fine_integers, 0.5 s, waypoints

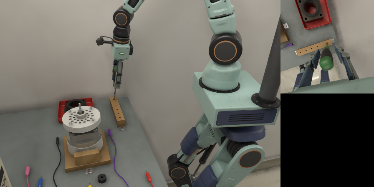R 418 -166 142, 15 -11 -98, 14 -98 13, 56. Base. Camera 385 810 642, -6 -86 -51, -100 7 0
41785,-16607,14212,30039,2317,2087,5575,0,0,0

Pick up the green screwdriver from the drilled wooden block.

41778,-16579,14106,30000,2310,2176,1572,59,-32,0
